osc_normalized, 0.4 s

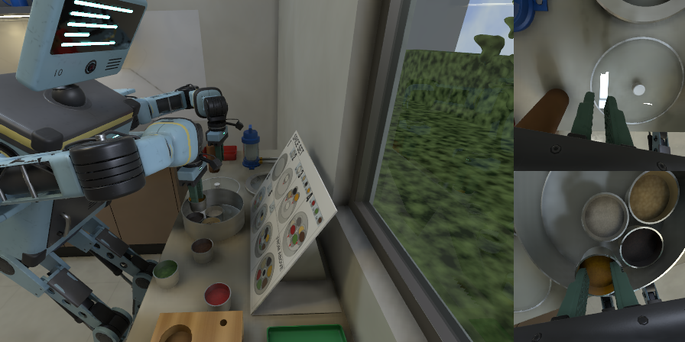R 404 66 74, 0 0 -100, 0 -100 0, 28. L 404 322 97, 0 0 -100, -2 -100 0, 15. Base. Camera 718 -586 522, -16 88 -46, 99 17 -2

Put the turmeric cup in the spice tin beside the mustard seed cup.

[0.000, 0.003, -0.164, 0.000, 0.000, 0.000, 0.45, 0.000, 0.000, 0.000, 0.000, 0.000, 0.000, 0.73, 0.000, 0.000, 0.000]
